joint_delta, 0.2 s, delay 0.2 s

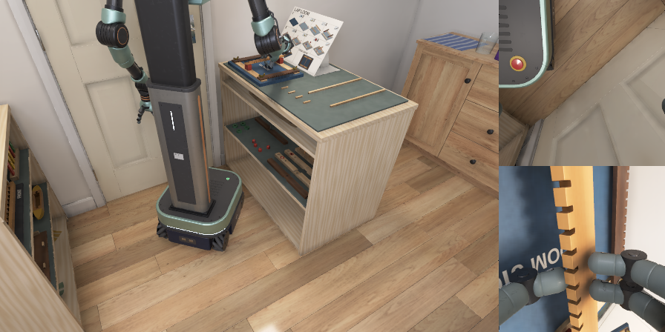R joints -6 20 83 73 -49 -74, 503 -240 867, 57 57 -59, 42 42 81, 13, tips 0 -18 130, 12 13 131, -12 13 131. L joints -32 4 67 0 -35 -89, 81 286 609, 0 6 -100, 3 100 6, 126, tips 0 75 145, 12 -74 147, -12 -74 147. Torso joints 857. Base. Camera -1185 -607 1480, 75 20 -62, 26 -97 0

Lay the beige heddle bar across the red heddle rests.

R494507523492496523492t500502500i500493500m500494500 B500500500
